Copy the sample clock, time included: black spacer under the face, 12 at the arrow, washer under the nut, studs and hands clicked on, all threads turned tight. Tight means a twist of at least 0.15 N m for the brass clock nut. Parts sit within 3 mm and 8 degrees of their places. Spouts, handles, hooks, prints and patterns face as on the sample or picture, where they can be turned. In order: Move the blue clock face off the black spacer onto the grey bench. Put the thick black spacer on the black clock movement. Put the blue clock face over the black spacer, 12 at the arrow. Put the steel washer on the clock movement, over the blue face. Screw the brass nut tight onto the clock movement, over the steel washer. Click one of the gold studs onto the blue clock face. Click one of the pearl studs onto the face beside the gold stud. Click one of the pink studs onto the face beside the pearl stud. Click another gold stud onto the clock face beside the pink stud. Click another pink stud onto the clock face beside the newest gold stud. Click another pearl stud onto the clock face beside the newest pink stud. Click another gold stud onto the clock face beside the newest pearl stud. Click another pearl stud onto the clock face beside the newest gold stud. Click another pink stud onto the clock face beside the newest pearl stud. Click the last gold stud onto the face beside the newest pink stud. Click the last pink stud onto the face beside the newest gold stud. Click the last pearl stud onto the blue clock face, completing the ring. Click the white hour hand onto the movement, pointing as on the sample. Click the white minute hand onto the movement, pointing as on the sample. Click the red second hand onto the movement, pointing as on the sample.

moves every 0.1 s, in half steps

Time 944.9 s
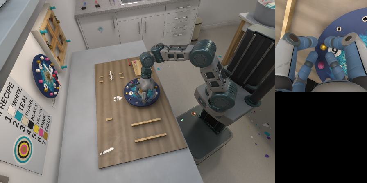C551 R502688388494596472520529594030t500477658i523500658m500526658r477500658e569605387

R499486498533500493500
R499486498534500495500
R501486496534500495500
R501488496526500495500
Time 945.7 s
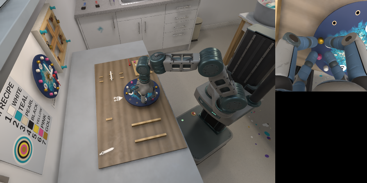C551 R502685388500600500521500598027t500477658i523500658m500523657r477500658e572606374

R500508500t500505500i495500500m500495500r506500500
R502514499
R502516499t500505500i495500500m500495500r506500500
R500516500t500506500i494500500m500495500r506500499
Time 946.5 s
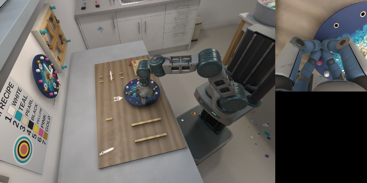C551 R503690388500600500521500598006t500488658i513500658m500513658r488500658e571608374

R499524504t500506499i494500499m500494499r507500499
R499530504t500501499i498500499m500494499r502500499
R500540506t500508496i489500494m500490495r511500494
R498546509
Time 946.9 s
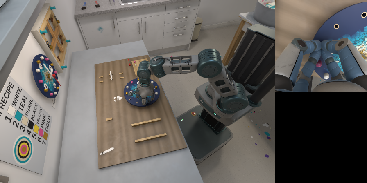C551 R502692388499600500520501598004t500489658i511500659m500511659r488500659e571608374

R498546507
hold
R498546509
hold
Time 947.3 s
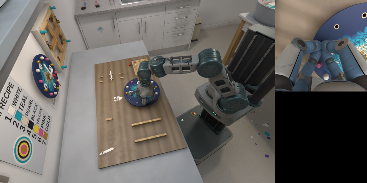C551 R502692388498600499520501598003t500489658i511500658m500511658r488500658e571608374

hold
R499524504t500504499i495500498m500496498r505500498
R499502504t500501500i500500501m500501500r501500500
R499478511t500498500i502500500m500502500r498500500e502502499
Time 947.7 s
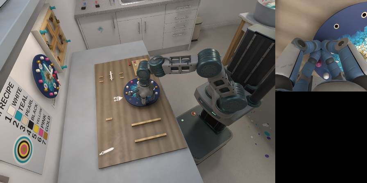C551 R502691388500600499520501598005t500488659i512500659m500512658r488500659e571608374

R497456526t500496499i504500499m500504499r496500499e499498504
R489456557502500499500t500490499i509500499m500509500r491500499e491498519
R484470588i509500499m500509499r491500499e475502536
R482488603m500507500
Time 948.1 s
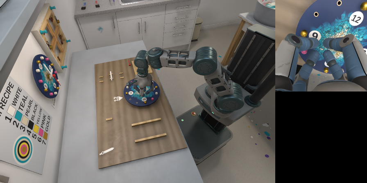C551 R500683402500600500521500598022t500479658i520500658m500520657r480500658e569608379

R480494606
R482498605r499500500
R481502607
R481506607
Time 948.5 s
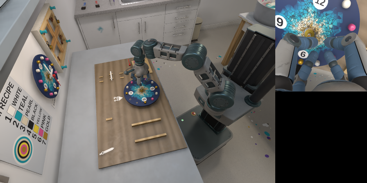C551 R496683424501600500521500598025t500478658i522500657m500522657r478500657e561611390

R481510607
R481512607e464528562
R483514607e461534567
R482514605
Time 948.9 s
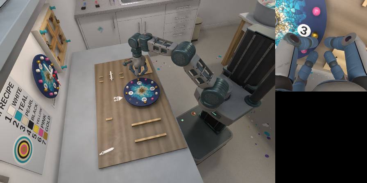C551 R492686447501600500521500598025t500478658i522500657m500522658r478500657e552616404

R482514605
R482514605
R482514605
R480514605
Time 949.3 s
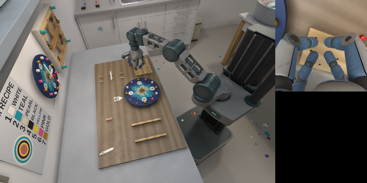C551 R488688469501600500520500598025t500478658i522500657m500522658r478500657e544623420

R480514605
R482512605
R483514601e480526591
R488524582e490514576
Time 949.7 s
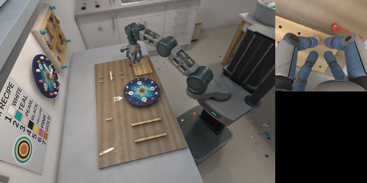C551 R485691488501600500520500598025t500478658i522500657m500522658r478500657e537629439

R492534559e495514555
R496534528
R498532509
R500520500
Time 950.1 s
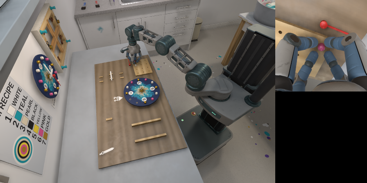C551 R484698496501600500521500598025t500478658i522500657m500522657r478500657e536632447

hold
hold
Rt500505500i495500500m500495500r505500500
hold
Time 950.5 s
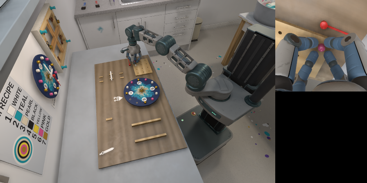C551 R484698496500600500520500598021t500480658i520500657m500520658r480500658e536632447

Rt500505500i495500500m500495500r505500500
Rt500505500i495500500m500495500r505500500
Rt500505500i495500500m500495500r505500500
Rt500503500i495500500m500497500r505500500
